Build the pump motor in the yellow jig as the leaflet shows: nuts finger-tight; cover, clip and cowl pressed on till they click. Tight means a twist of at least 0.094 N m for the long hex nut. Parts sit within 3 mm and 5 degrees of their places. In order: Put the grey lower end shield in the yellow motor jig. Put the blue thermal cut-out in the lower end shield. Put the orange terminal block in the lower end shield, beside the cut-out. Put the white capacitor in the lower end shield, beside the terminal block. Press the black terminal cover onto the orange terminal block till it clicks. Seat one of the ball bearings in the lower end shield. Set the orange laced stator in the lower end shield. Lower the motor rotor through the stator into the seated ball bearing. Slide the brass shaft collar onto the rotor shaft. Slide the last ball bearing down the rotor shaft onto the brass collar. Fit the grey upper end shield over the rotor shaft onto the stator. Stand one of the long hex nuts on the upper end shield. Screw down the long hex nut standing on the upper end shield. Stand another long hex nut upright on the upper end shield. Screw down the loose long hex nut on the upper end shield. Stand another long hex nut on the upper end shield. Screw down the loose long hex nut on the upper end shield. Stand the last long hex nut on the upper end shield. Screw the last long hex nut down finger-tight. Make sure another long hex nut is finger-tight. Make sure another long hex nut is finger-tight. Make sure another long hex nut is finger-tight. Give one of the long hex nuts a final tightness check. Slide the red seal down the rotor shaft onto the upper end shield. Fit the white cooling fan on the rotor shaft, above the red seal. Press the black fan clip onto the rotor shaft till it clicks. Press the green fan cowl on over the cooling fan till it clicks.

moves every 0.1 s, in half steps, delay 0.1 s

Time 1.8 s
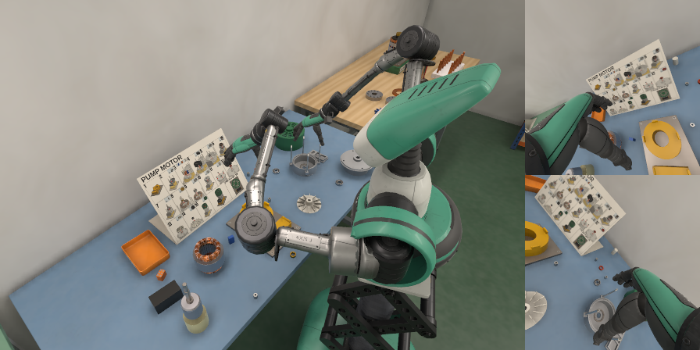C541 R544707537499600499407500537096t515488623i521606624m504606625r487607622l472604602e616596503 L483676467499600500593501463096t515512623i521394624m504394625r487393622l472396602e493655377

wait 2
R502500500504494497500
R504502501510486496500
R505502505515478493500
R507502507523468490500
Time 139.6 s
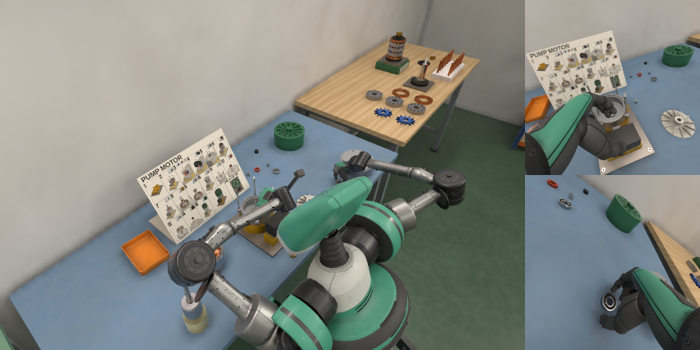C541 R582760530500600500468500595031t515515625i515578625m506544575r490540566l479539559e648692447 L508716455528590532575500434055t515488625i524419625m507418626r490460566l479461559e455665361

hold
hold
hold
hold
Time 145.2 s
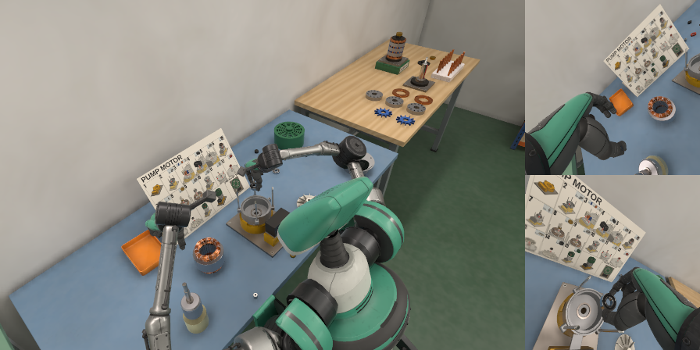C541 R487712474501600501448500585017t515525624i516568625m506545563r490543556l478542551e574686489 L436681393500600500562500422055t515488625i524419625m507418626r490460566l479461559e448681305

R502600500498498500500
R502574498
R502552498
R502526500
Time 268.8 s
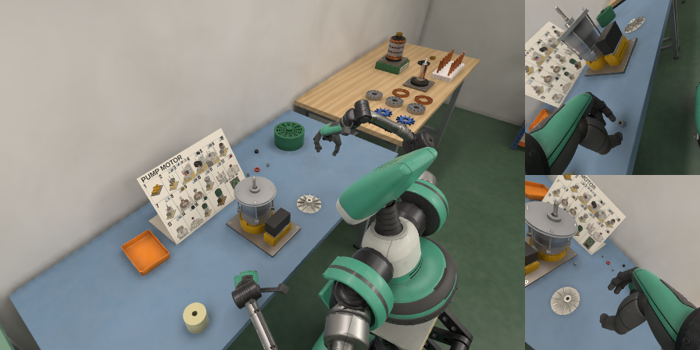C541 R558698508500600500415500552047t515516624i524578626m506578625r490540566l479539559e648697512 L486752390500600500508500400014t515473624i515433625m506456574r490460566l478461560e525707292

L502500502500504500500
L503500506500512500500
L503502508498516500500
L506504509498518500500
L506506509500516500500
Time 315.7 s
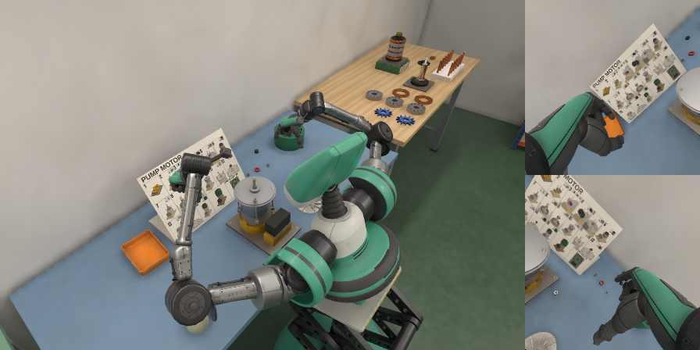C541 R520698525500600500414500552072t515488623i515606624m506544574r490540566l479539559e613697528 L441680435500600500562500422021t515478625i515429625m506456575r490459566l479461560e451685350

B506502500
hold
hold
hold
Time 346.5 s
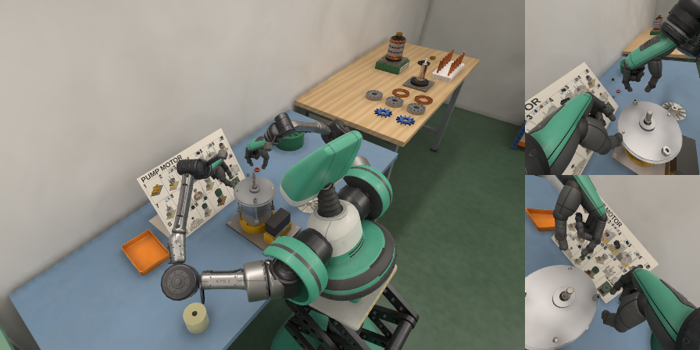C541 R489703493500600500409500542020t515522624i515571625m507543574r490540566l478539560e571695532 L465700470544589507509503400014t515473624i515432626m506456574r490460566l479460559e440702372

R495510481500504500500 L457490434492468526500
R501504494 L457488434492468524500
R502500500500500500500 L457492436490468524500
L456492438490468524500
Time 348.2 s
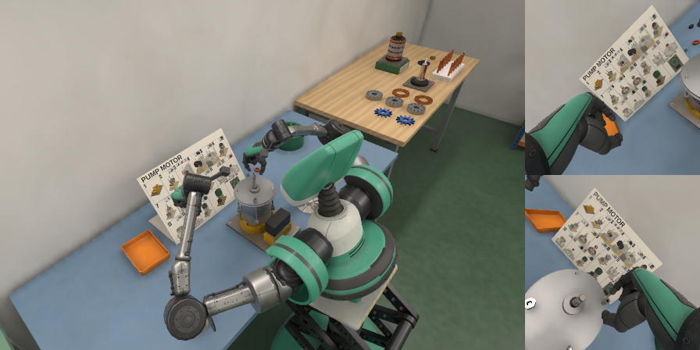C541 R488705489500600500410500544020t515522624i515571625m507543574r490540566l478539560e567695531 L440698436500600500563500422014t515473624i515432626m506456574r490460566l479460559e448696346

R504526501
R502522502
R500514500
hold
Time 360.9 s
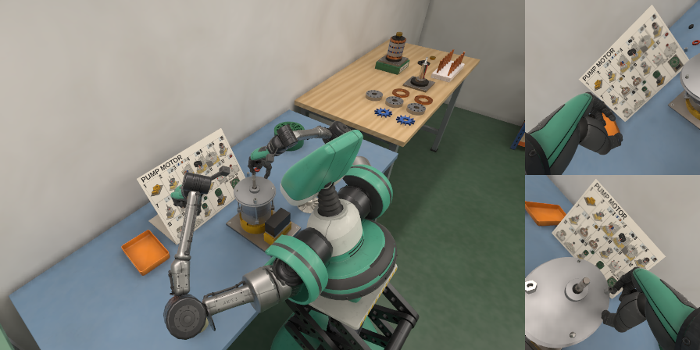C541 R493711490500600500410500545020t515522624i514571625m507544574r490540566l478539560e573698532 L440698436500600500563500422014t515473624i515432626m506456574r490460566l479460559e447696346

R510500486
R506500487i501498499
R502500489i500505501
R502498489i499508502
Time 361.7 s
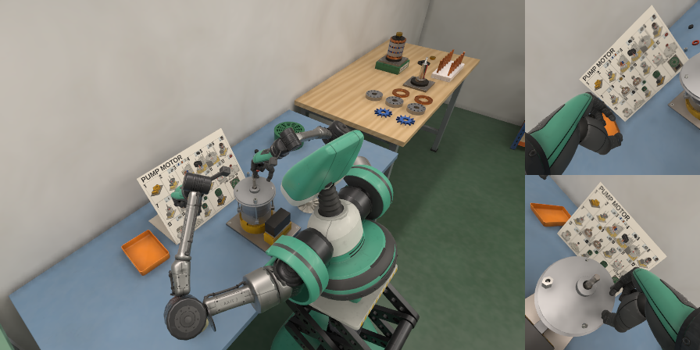C541 R495711486500600500410500544019t515522624i516568625m507544574r490540566l478539560e572697532 L440698436500600500563500422014t515473624i515432626m506456574r490460566l479460559e447696346

R487502496i499506501
R488500500
R488500502
R489500506i499506500
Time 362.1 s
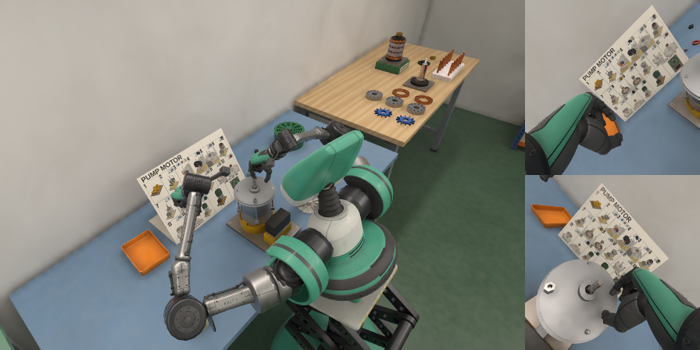C541 R492711485500600500410500544019t515522624i515569625m507544574r490540566l478539560e569697531 L440698436500600500563500422014t515473624i515432626m506456574r490460566l479460559e447696346

R489500510
R492500513
R494500515
R498500514i498504500
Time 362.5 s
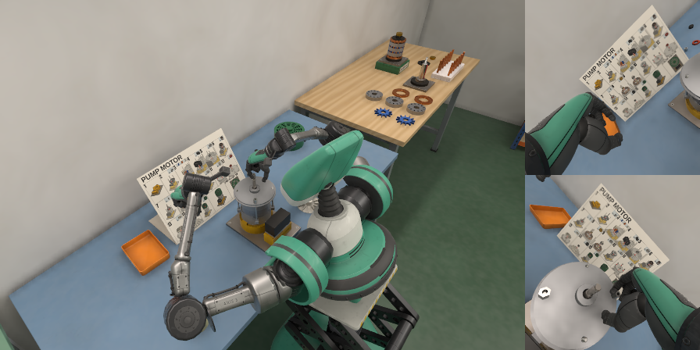C541 R490711486500600500410500544021t515522624i516572625m507544574r490540566l478539560e568697531 L440698436500600500563500422014t515473624i515432626m506456574r490460566l479460559e447696346

R501500516
R505500515i498500500
R510498513i499497500
R511498508i500495500
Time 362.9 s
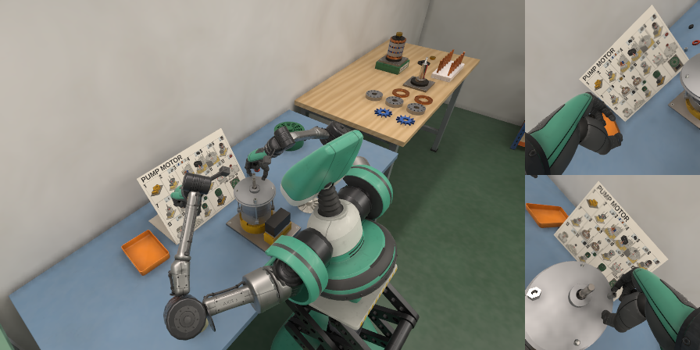C541 R490711489500600500410500544023t515522624i514577626m507544574r490540566l478539560e570698532 L440698436500600500563500422014t515473624i515432626m506456574r490460566l479460559e447696346

R511498504i501495500
R512500502i501493500
R514500500i501492499
R514500496i501491499
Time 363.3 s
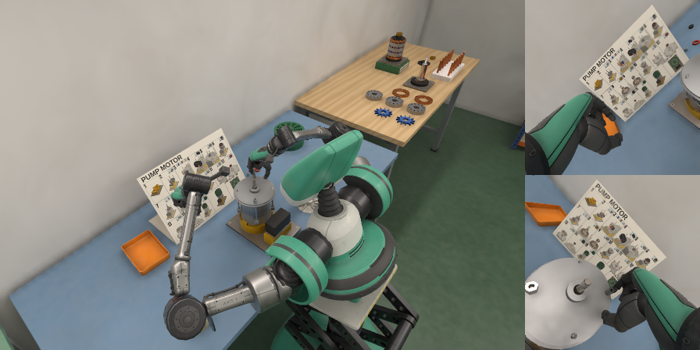C541 R492711490500600500410500544023t515522624i514577626m507544574r490540566l478539560e572698532 L439698436500600500563500422014t515473624i515432626m506456574r490460566l479460559e447696346

R513500492i502491499
R510498488i502491499
R508498485i502491499
R503498483i502493499
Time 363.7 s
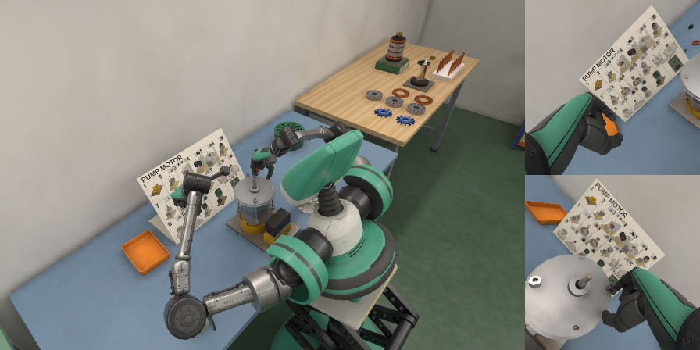C541 R495711489500600500410500545020t515522624i514571625m507543574r490540566l478539560e574698532 L440698436500600500563500422014t515473624i515432626m506456574r490460566l479460559e447696346

R501500484
R498500486i501500500
R494500489i499504501
R492500491i499505501
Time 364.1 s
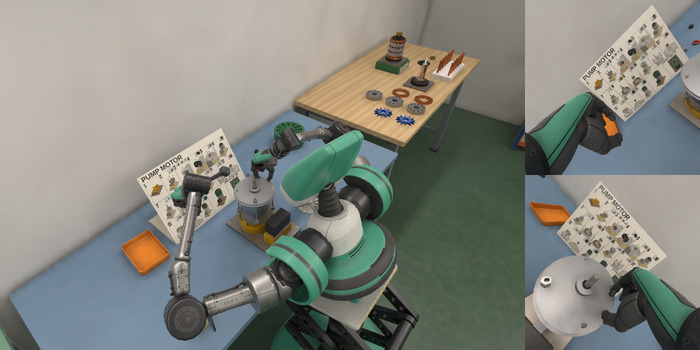C541 R495711486500600500410500544017t515522624i516566625m507544574r490540566l478539560e572698532 L440698436500600500563500422014t515473624i515432626m506456574r490460566l479460559e447696346

R491500493i499505501
R489500496i499505500
R488500500i499505500
R488500504i499505500
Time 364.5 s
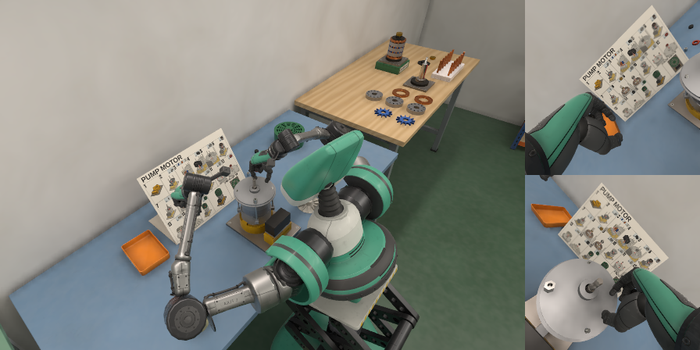C541 R493711485500600500410500544019t515522624i516569625m507544574r490540566l478539560e570697531 L440698436500600500563500422014t515473624i515432626m506456574r490460566l479460559e447696346

R489500506
R489500510i499506501
R492500513
R496500515
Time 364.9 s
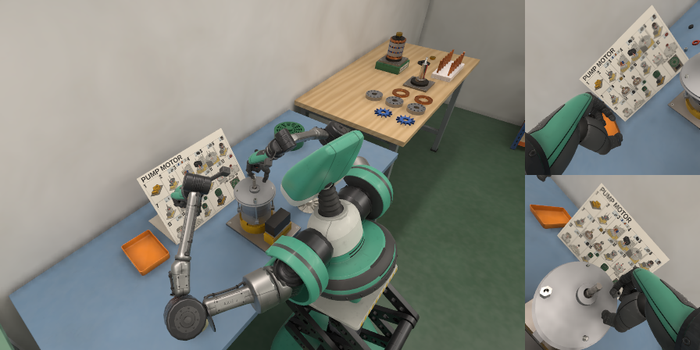C541 R491711486500600500410500544020t515522624i516571625m507544574r490540566l478539560e568697531 L440698436500600500563500422014t515473624i515432626m506456574r490460566l479460559e447696346

R500500514i498504500
R503500516
R507500515
R510500513i499498500
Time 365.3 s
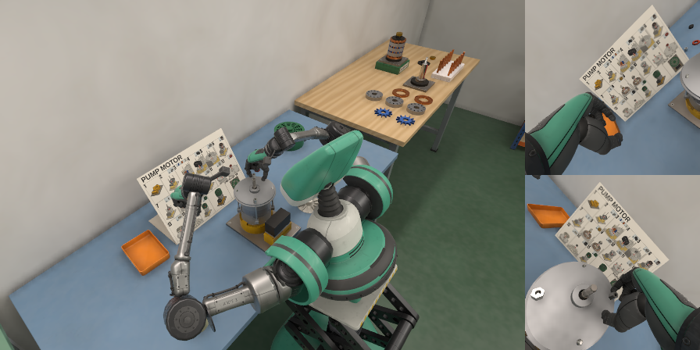C541 R490711488500600500410500544023t515522624i515576626m507544574r490540566l478539560e569698532 L439698436500600500563500422014t515473624i515432626m506456574r490460566l479460559e447696346

R512498510i499496500
R513498506i500494500
R512498502i500493500
R514500498i501492499
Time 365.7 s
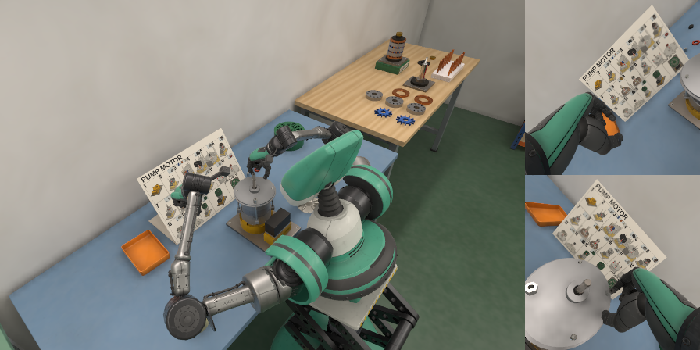C541 R492711490500600500410500544023t515522624i513577626m507544574r490540566l478539560e572698532 L440698436500600500563500422014t515473624i515432626m506456574r490460566l479460559e447696346

R513500494i501492499
R511500490
R510498488i501492499
R508498485i502492499
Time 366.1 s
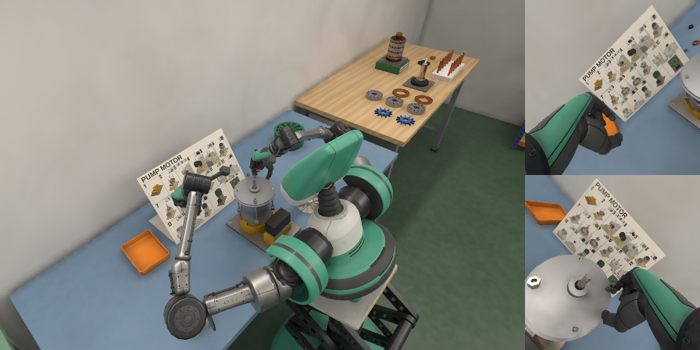C541 R494711490500600500410500545021t515522624i514572626m507543574r490540566l478539560e574698532 L440698436500600500563500422014t515473624i515432626m506456574r490460566l479460559e447696346

R503500483
R499500484
R496500486i500501500
R492500491i499503501
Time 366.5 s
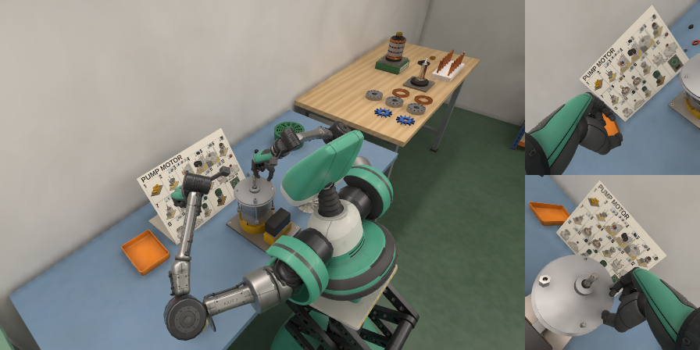C541 R495711487500600500410500544018t515522624i516566625m507544574r490540566l478539560e573698532 L440698436500600500563500422014t515473624i515432626m506456574r490460566l479460559e448696346

R492500491i499504501
R491500493i499505501
R487500496i499506500
R486500500i500506500
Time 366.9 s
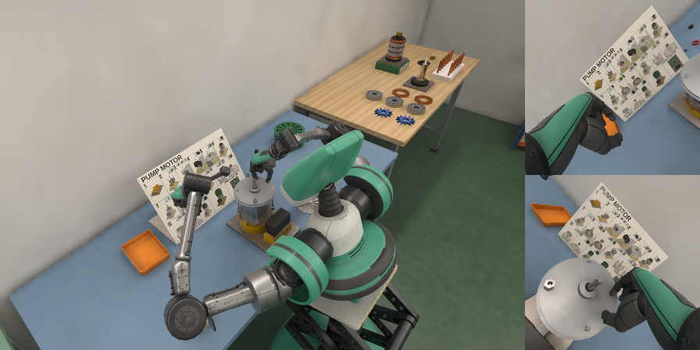C541 R493711485500600500410500544018t515522624i515568625m507544574r490540566l478539560e570697532 L440698436500600500563500422014t515473624i515432626m506456574r490460566l479460559e447696346

R488500504
R491500508
R492500511i499505501
R492500511
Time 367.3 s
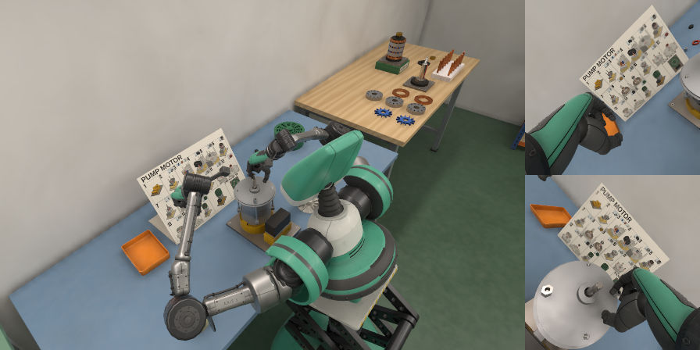C541 R491711485500600500410500544020t515522624i516570625m507544574r490540566l478539560e569697531 L440698436500600500563500422014t515473624i515432626m506456574r490460566l479460559e447696346

R496500513
R501500516i498503500
R503500516
R504500512i498499500
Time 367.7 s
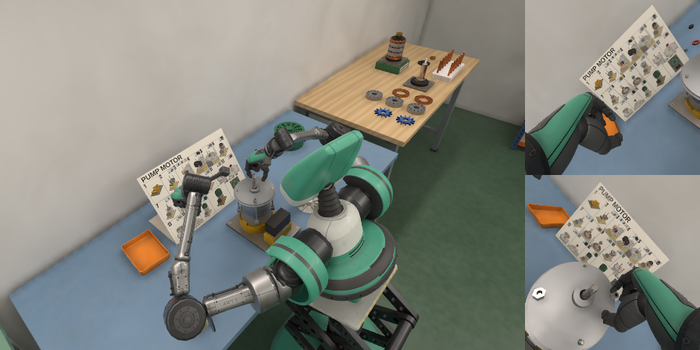C541 R490711488500600500410500544022t515522624i515576626m507544574r490540566l478539560e569698531 L439698436500600500563500422014t515473624i515432626m506456574r490460566l479460559e447696346

Ri499497500
Ri500495499
Ri500494499
Ri500493499
Ri501492499
Ri501492499
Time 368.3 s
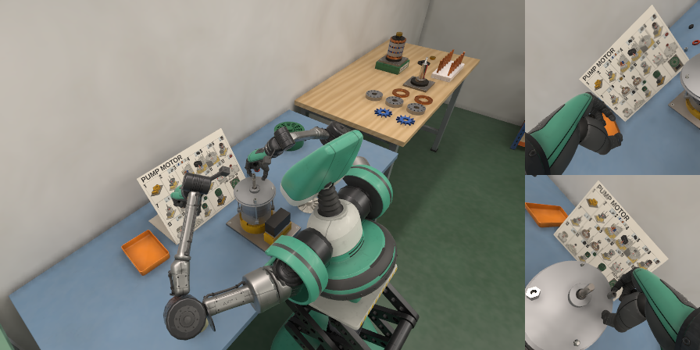C541 R490712489500600500410500544022t515522624i514576626m507544574r490540566l478539560e570698532 L439698436500600500563500422014t515473624i515432626m506456574r490460566l479460559e447696346

Ri501491499
Ri501490499
R504494497i501489499
R506492497
R508494501i502488498
R513496504
R515496504i502486497
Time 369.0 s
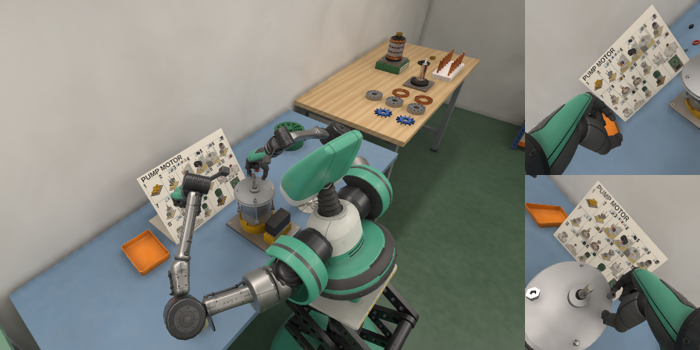C541 R490711489500600500410500544022t515522624i514575626m507544574r490540566l478539560e570698532 L439698436500600500563500422014t515473624i515432626m506456574r490460566l479460559e447696346

R516496501
R518496497i501486497
R517496493i502486497
R512496488
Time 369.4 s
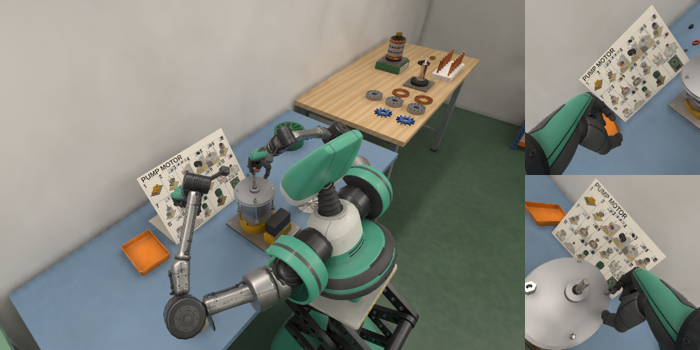C541 R493711491500600500410500545020t515522624i514572625m507544574r490540566l478539560e573698532 L440698436500600500563500422014t515473624i515432626m506456574r490460566l479460559e447696346

R508498487
R506500489i499505502
R505500491i498509502
R502498489i499509502
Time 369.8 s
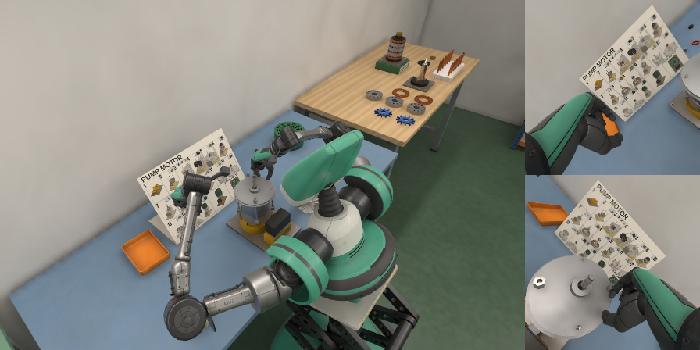C541 R495711488500600500410500544015t515522624i516562623m507544574r490540566l478539560e573698532 L440698436500600500563500422014t515473624i515432626m506456574r490460566l479460559e448696346

R500498488i499506501
R496500488i500505501
R492500491
R489500494i500504501
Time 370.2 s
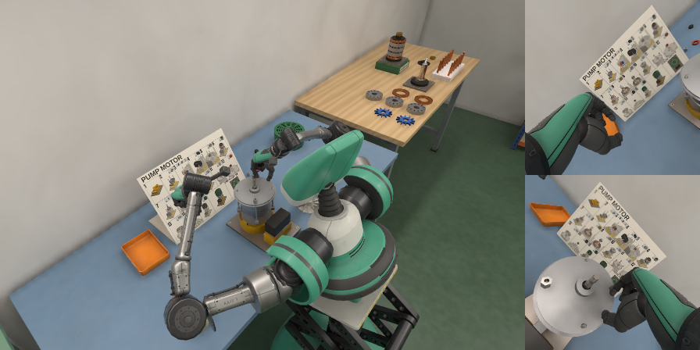C541 R495711486500600500410500544019t515522624i515569625m507544574r490540566l478539560e572697532 L440698436500600500563500422014t515473624i515432626m506456574r490460566l479460559e447696346

R487500496i499505501
R488500500i499505500
R488500504
R489500508i499506500
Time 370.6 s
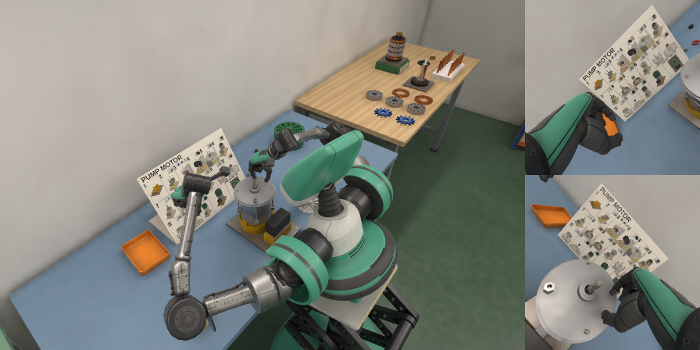C541 R493711485500600500410500544019t515522624i515569625m507544574r490540566l478539560e569697531 L440698436500600500563500422014t515473624i515432626m506456574r490460566l479460559e447696346

R490500512
R492500513
R496500515i498507501
R501500518
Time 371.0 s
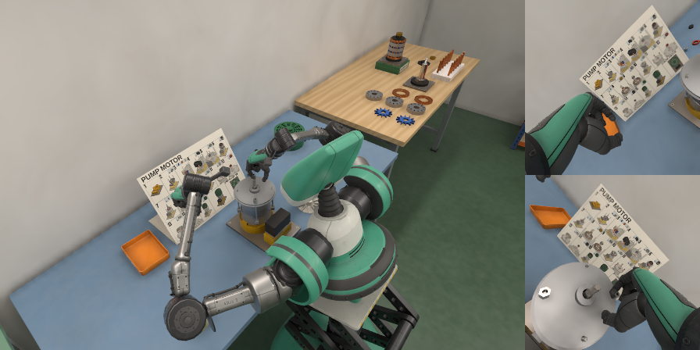C541 R490711486500600500410500543019t515522624i516570625m507544574r490540566l478539560e568697531 L440698436500600500563500422014t515473624i515432626m506456574r490460566l479460559e447696346

R505500519
R509500517i498501500
R512498510i499497500
R511498504i500496499
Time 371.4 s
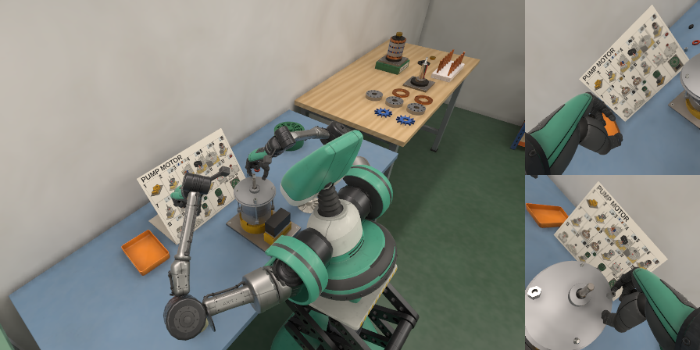C541 R491711489500600500410500544024t515522624i514578626m507544574r490540566l478539560e571698532 L440698436500600500563500422014t515473624i515432626m506456574r490460566l479460559e447696346

R512498500i500494499
R512500500i501492499
R514500496i501491499
R513500492i502491499
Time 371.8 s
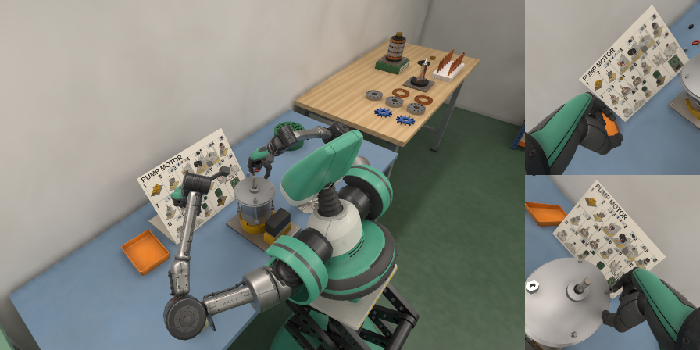C541 R493711490500600500410500544023t515522624i513577626m507544574r490540566l478539560e573698532 L439698436500600500563500422014t515473624i515432626m506456574r490460566l479460559e447696346

R510498488i502491499e504490499
R508498485i502490499
R503498481i502489499
R500498498500500500500
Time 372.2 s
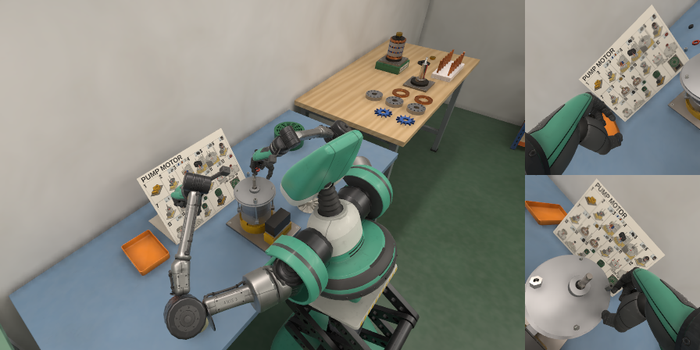C541 R495711489500600500411500545022t515522624i514575625m507543574r490540566l478539560e574697532 L440698436500600500563500422014t515473624i515432626m506456574r490460566l479460559e447696346

R500498502500498500500i502489499
Ri501498500
R500500500i500504501
Ri499506501
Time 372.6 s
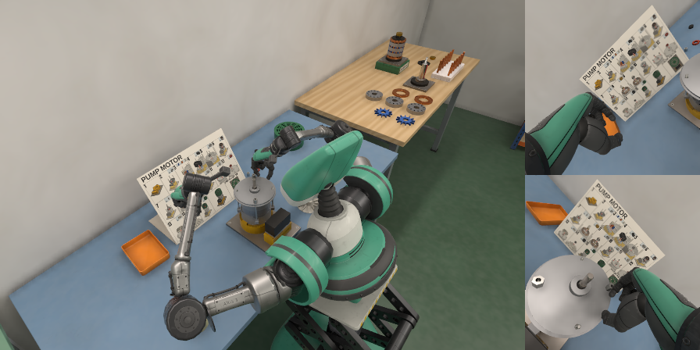C541 R495711489500600500410500544017t515522624i516564625m507543574r490540566l478539560e574697532 L440698436500600500563500422014t515473624i515432626m506456574r490460566l479460559e447696346

Ri499506501
Ri499506501
R497500507i499506500
R494500515i499507500
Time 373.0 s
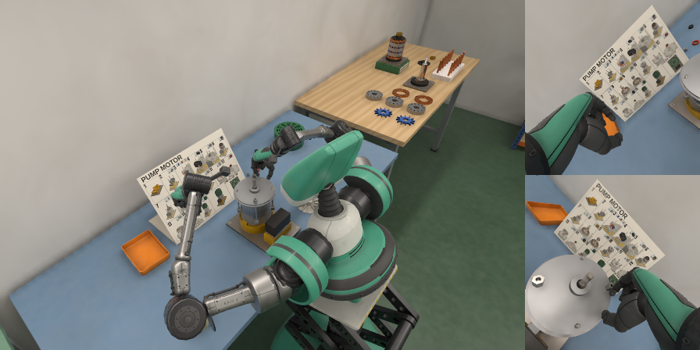C541 R495711489500600500410500544018t515522624i515567625m507544574r490540566l478539560e574697532 L440698436500600500563500422014t515473624i515432626m506456574r490460566l479460559e447696346

R484500515
R473500506i500502500 L500500500
R471498495i500498500
R477498485
